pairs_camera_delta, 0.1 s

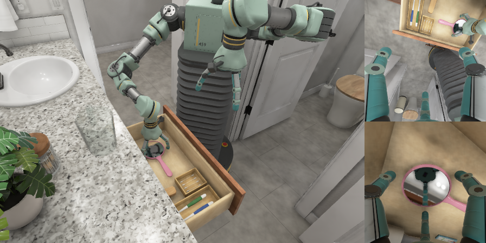R -145 125 1044, -4 74 67, 54 58 -61, 131, tips 0 -74 147, 64 37 146, -64 37 146. L 133 -98 689, -4 74 67, -97 -18 14, 142, tips 0 82 147, 71 -41 147, -71 -41 147. Camera 1516, 4 -74 -67

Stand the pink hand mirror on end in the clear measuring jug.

R: position x=-1 y=+6 z=+5 rotation rx=-0.1 ry=+0.0 rz=+0.0 grip=+1 thumb thumb_x=+0 thumb_y=+0 thumb_z=+0 index index_x=+0 index_y=+0 index_z=+0 middle middle_x=+0 middle_y=+0 middle_z=+0 | L: position x=+0 y=+0 z=+0
